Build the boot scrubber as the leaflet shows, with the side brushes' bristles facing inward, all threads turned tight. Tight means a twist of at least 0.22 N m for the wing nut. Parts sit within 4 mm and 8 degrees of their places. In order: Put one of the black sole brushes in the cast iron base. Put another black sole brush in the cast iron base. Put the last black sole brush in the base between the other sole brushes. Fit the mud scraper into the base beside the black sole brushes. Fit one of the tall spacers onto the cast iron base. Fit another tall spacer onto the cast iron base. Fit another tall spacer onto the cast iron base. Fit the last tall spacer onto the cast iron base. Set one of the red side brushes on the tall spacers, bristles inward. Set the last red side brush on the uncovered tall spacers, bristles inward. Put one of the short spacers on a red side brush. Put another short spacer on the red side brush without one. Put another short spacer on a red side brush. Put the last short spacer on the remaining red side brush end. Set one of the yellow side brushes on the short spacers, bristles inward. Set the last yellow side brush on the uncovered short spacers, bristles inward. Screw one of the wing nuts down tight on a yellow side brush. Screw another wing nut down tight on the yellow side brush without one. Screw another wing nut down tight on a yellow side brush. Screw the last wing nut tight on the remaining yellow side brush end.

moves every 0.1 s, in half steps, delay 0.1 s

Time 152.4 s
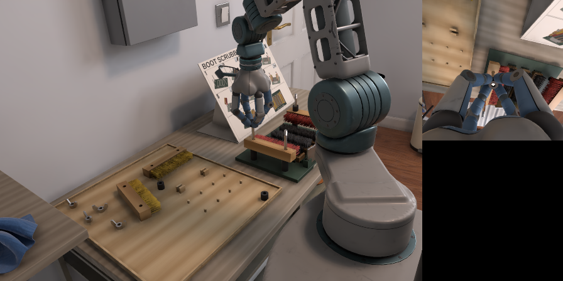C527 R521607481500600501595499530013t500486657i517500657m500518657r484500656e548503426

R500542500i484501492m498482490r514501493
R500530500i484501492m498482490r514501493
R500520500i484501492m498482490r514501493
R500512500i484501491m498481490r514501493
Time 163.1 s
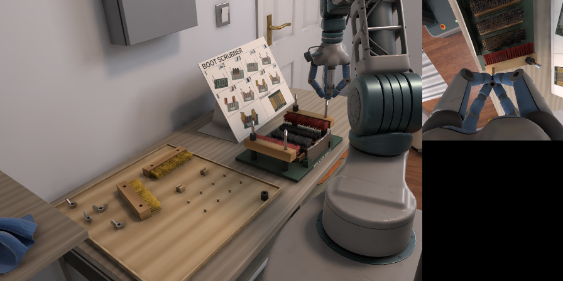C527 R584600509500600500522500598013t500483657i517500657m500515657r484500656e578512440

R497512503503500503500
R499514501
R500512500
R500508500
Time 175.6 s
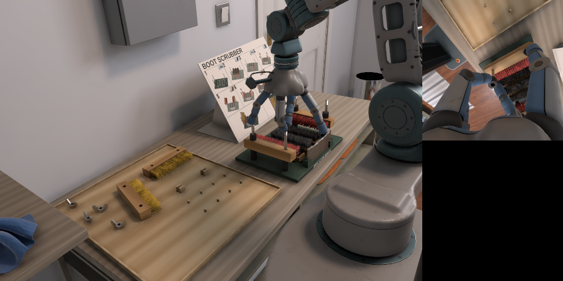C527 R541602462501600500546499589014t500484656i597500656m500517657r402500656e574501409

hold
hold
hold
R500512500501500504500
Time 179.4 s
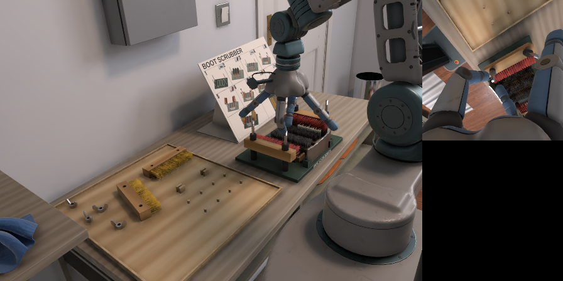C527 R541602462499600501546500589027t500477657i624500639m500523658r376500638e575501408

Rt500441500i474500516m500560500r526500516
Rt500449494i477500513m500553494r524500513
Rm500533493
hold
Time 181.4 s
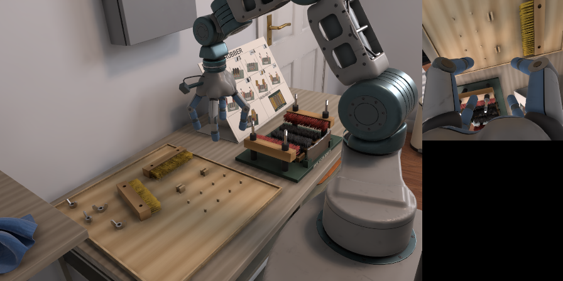C527 R494603471500600500518500598109t500436657i563500658m500564658r436500658e543509427

R397528519501480501500e419548532
R397530519501482501500
R404536521501482501500
R412548525500484500500
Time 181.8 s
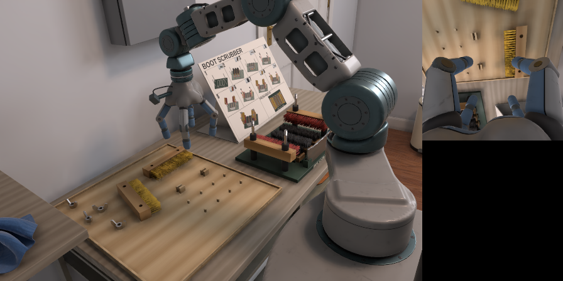C527 R472609475500600499503501600112t500434658i565500658m500565658r435500658e525519434

R431556524501490501500i501500500
R455562524501496501500
R476554518501498501500
R489540512
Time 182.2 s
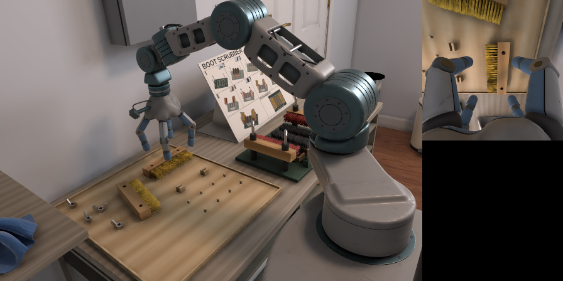C527 R457619479501600499495501600112t500434658i565500658m500566658r435500658e510530439

R497524505
R501510501
hold
hold
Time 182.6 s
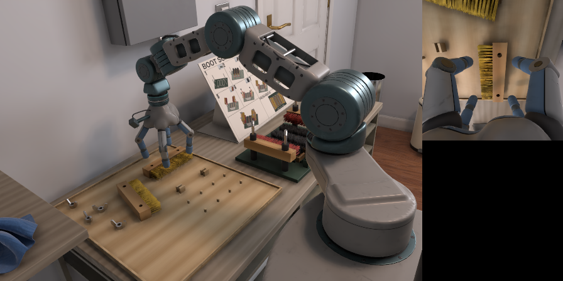C527 R455626481500600499495501600112t500434658i565500658m500566658r435500658e508534441

hold
R501516501
R501532501503500500500
R503538500
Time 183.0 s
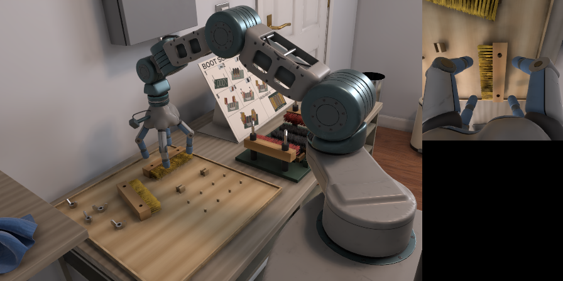C527 R455627481500600500495500600112t500434658i565500658m500566658r435500658e508534441

R501530499
R500516500
hold
hold
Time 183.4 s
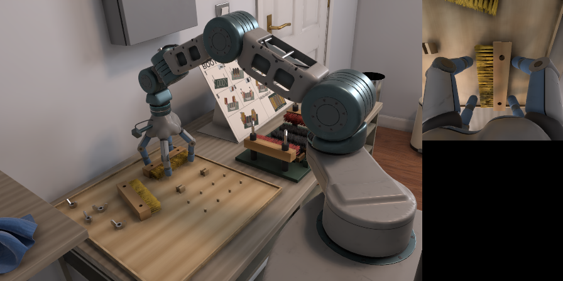C527 R456634481500600501495499600112t500434658i565500658m500566658r435500658e507537442

hold
R500500500t500504500i496500500m500496500r504500500
hold
Rt500504500i496500500m500496500
Rt500504500i496500500m500496500r504500500
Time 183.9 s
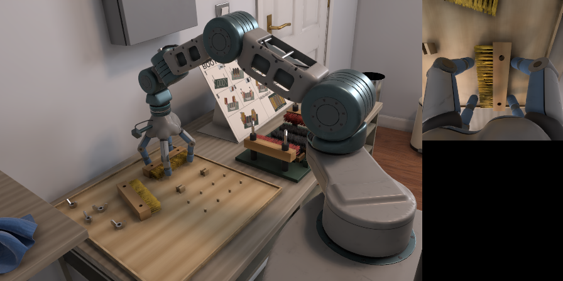C527 R456634481500600501495499600105t500438658i562500658m500562658r438500658e507537442

Rt500504500i495500500m500496500r504500500
Rt500504500m500496500r504500500
Rt500505500i495500500m500495500r504500500
Rt500505500i495500500m500495500r504500500
Rt500505500i495500500m500495500r505500500
Rt500499500i500500499m500495500r505500500
Rt500501500i499500500m500499500r500500499
Rt500506499i491500499m500491499r508500499
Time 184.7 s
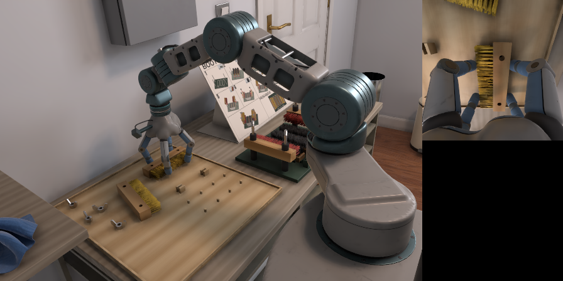C527 R456634481500600501495499600092t500445658i556500658m500556658r444500658e507536441

Rt500513498i481500497m500483497r517500497
Rt500517497i475500495m500476495r524500495
R500490500i477500495
R501470501e509492498
R517452504500506500500e521480497
R545438511499518501500r521500496e544462498
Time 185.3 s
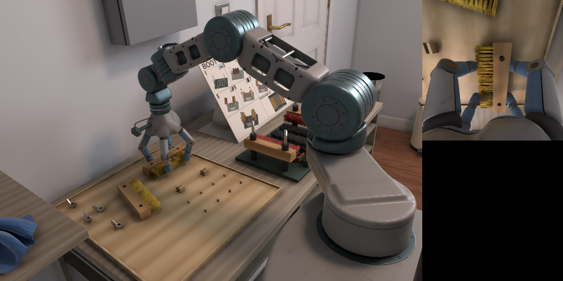C527 R456631482500600501495499600087t500447657i553500657m500553657r447500657e508536441

R571438520499528501500e558454502
R589450525500534500500e568460501
R598460528499538499500
R600464529499540499500
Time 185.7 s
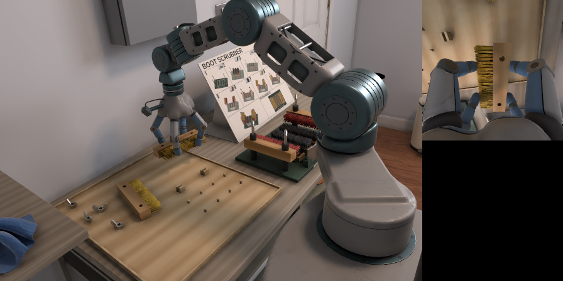C527 R466620485499600501509499600087t500447657i553500657m500553657r447500657e519527441

R600464529499540499500
R600464529500540500500
R600462529500538500500
R600462529499538499500
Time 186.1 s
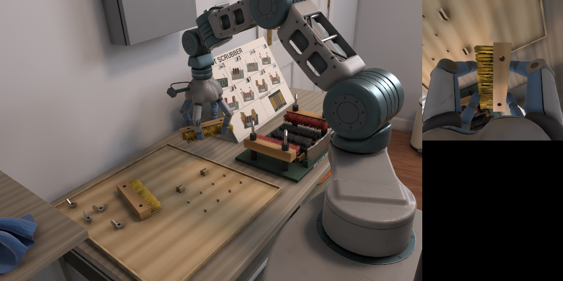C527 R490612492500600501541499591087t500447657i553500657m500553657r447500657e534520440

R599464530499538499500
R598464528500540500500
R600464529500540500500
R602464527499540499500e557492498
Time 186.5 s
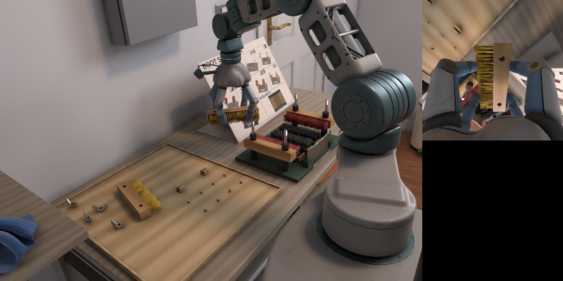C527 R511604498500600501565500576087t500447657i553500657m500553657r447500657e547515440

R599464530499538499500
R600464529500538500500
R599464527500538500500
R599464527500538500500
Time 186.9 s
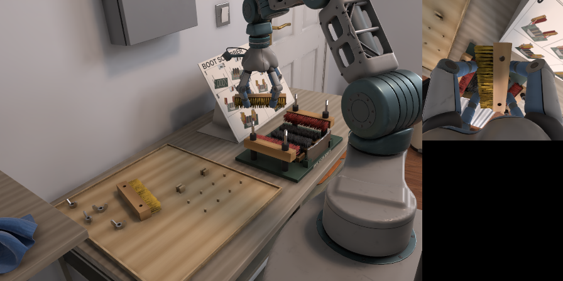C527 R532597504500600500584500554087t500447657i553500657m500553657r447500657e559513439

R599462530500540500500
R599464530499540499500
R598472528499538499500
R596488527500538500500
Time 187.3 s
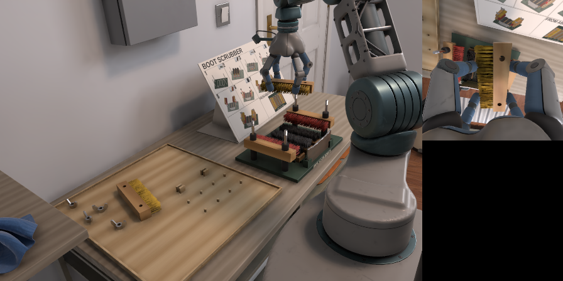C527 R554589510500600500596500527087t500447657i553500657m500553657r447500657e567512440

R579514523500532500500
R550544514500520500500e526522517
R519556507501508499500
R507546502
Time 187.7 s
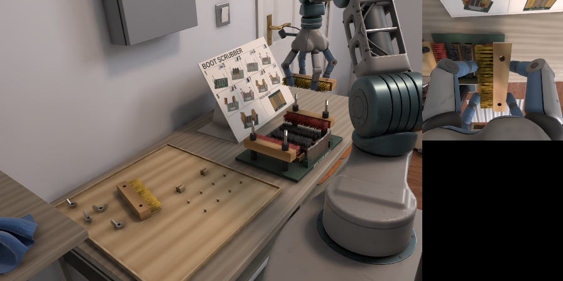C527 R570592515499600499600501505087t500447657i553500657m500553657r447500657e574516444

R500526500
hold
hold
hold
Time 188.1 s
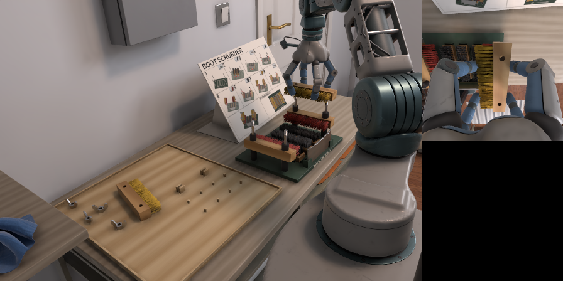C527 R571598515500600500600500504087t500447657i553500657m500553657r447500657e575517445

R500500500
hold
R500504497500500497500
R500510497502500496500
R500514497
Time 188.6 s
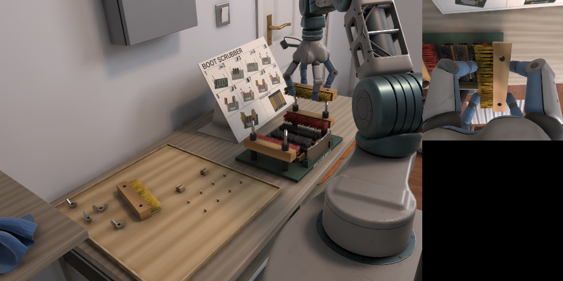C527 R571599515500600500600500504087t500447657i553500657m500553657r447500657e574517445

R500514500i478499495m501478495r521499496
Ri478499495m501478495r521499496
Ri478499495m501478495r521499496
R499500499i478499496m501478496r521499496
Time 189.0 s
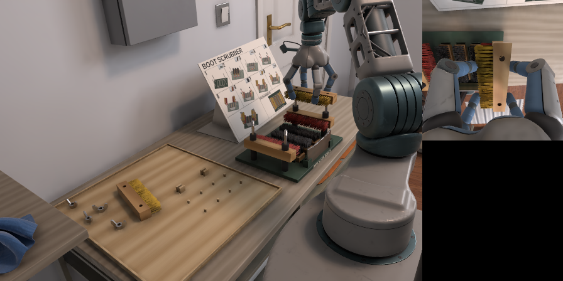C527 R571601515502600501600498505087t500447657i553500657m500553657r447500657e574517445

Ri478499496m501478496r521499496
Ri478499496m501478496r521499496
R500506500i478499495m501478495r521499496
R500520500500500497500i478499495m501478495r521499496
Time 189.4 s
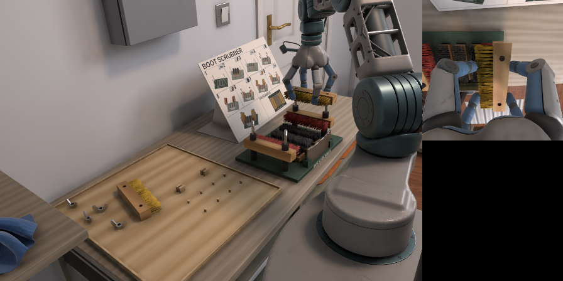C527 R571602515502600501600498505087t500447657i553500657m500553657r447500657e574517445

R500532500i478499495m502478495r521499496
R499536501i478499495m502478495r521499496
R500532500i478499496m502478496r521499496
R501522499i478499496m502478496r521499496
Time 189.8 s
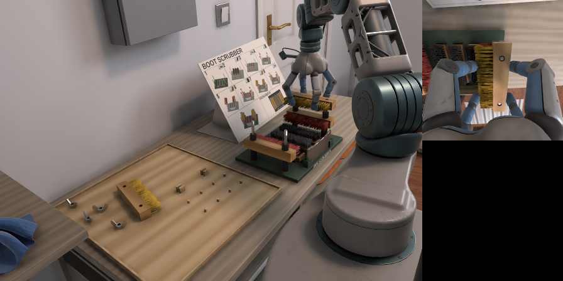C527 R571607515503600501600497505087t500447657i553500657m500553657r447500657e573519446

R501512499i478499496m502478496r521499496
R500504500i478499496m502478496r521499496
Rt500514497i478499495m502478495r521499496
Ri478499495m502478495r521499496
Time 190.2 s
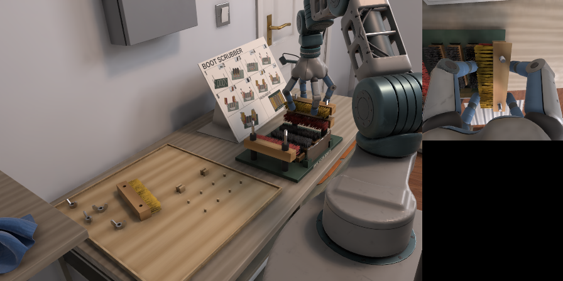C527 R571611515503600501600497505087t500447657i553500657m500553657r447500657e573520447

Ri478499495m502478495r521499496
Ri478499496m502478496r521499496
R500500500t500509499i487499498m501487498r513499498
Rt500501500i498500500m500498500r502500500
Rt500498500i502500500m500502500r498500500
Rt500496500i504500500m500504500r496500500
Rt500492500i508500500m500508500r492500500
Rt500488500i512500500m500512500r488500500
Rt500491500i509500500m500509500r490500500
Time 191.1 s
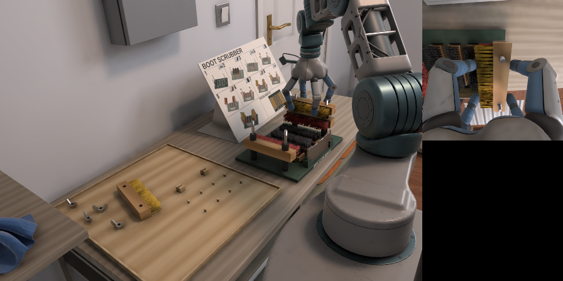C527 R571611515503600501600497505096t500442657i557500657m500558658r442500657e573520447

Rt500496500i505500500m500505500r495500500
Ri501500500m500501500r499500500
Rr501500500
R500494500
R500476500
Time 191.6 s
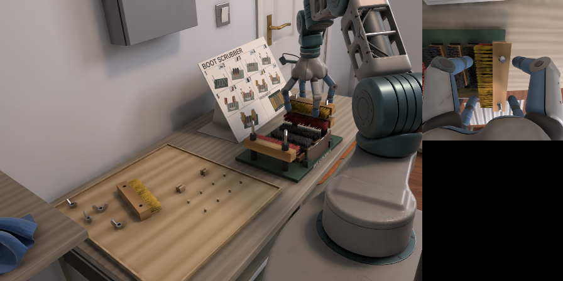C527 R571611515503600501600497505113t500434657i566500657m500566658r434500657e573520447

R499452499500498500500
R492428494
R475418487500494500500
R448432471499486501500e486474467
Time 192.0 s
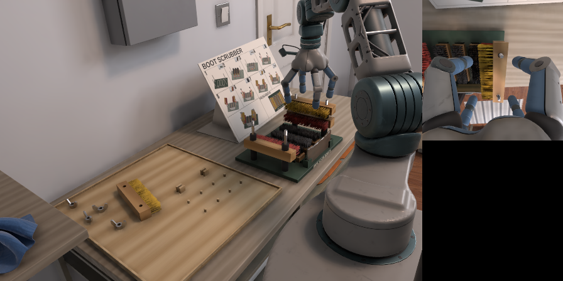C527 R570602514503600501600497505113t500434657i566500657m500566658r434500657e573516444

R423458459499478501500e478476463
R412488450497474500500e471478464
R404508446497472500500e468482470
R404516446497472500500e469486474
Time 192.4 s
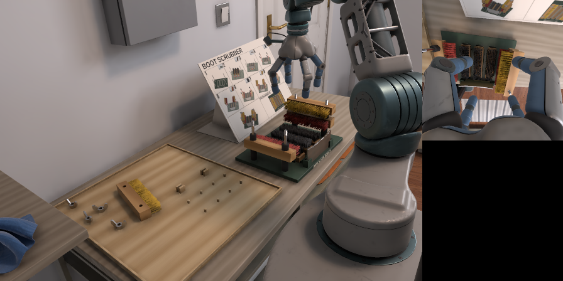C527 R556592507502600501598498519113t500434657i566500657m500566658r434500657e568511437

R404516446499474501500
R404516446499474501500
R404516446499472501500
R404518446499472501500
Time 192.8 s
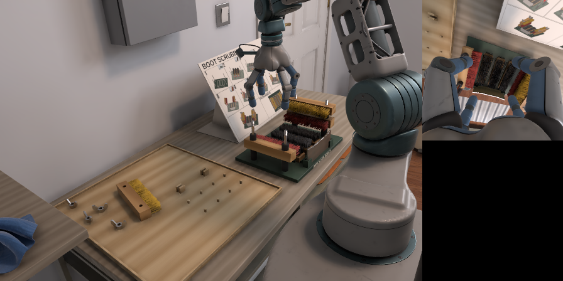C527 R536595495502600501592498538113t500434657i566500657m500566658r434500657e561508431

R404516446499472501500
R404516446499472501500
R405516448500474500500
R405516448500474500500
